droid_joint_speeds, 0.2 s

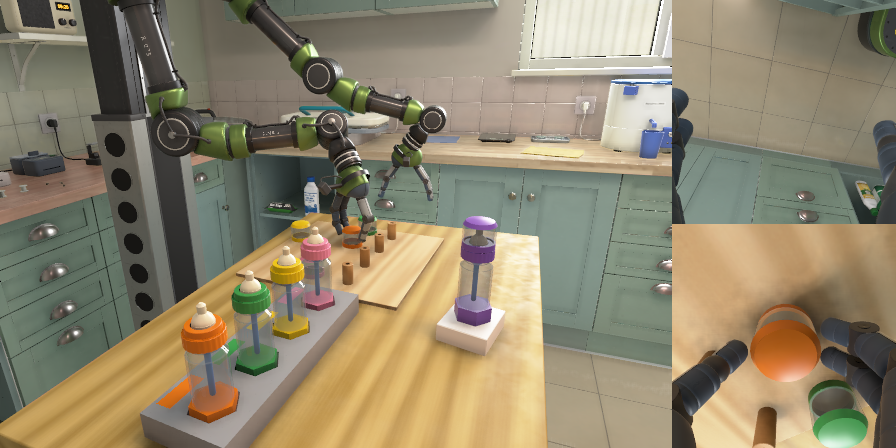R joints -17 3 92 -34 -73 -121, 522 -147 903, 0 0 -100, -79 62 0, 52, tips 0 -35 145, 12 34 147, -12 34 146. L joints 0 39 36 0 -116 0, 601 221 895, 0 0 -100, -100 0 0, 126, tips 0 75 145, 12 -74 147, -12 -74 147. Torso joints 765. Base. Camera 748 -1087 1262, -26 91 -33, 96 26 -2

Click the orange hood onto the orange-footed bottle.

[0.00, 0.00, -0.02, 0.00, 0.01, 0.01, 0.66, 0.000, 0.013, 0.000, 0.000, -0.012, 0.000, 0.000, -0.012, 0.000, 0.00, 0.00, 0.00, 0.00, 0.00, 0.00, 0.00, 0.000, 0.000, 0.000, 0.000, 0.000, 0.000, 0.000, 0.000, 0.000, 0.000, 0.000, 0.000, 0.00]
